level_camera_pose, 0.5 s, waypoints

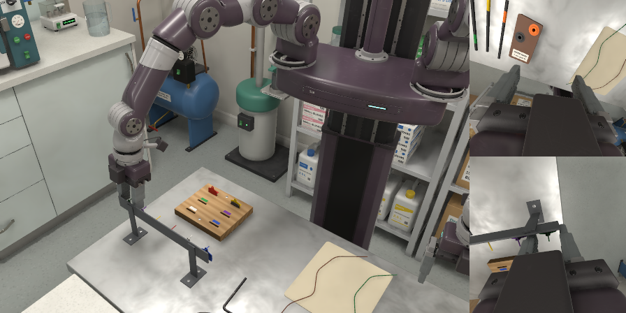R -255 691 766, -9 99 -7, -78 -3 62, 40. L 397 636 477, 0 100 0, -88 0 47, 94. Base. Camera 781, 0 59 81, 100 0 0
R436673442491599493422497562040 L599659369500600500412500547094 B500500500

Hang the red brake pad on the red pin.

R476678465488599488422498562040
